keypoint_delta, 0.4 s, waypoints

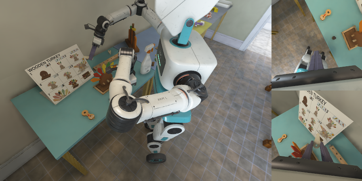R -283 598 822, -42 89 -17, -14 12 98, 30. L -15 596 493, 0 100 0, -51 0 86, 0. Base. Camera 820, 6 75 66, 100 -7 0

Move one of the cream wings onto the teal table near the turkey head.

R523502370498501508473483481 L500501500498499504502499496 B500500500
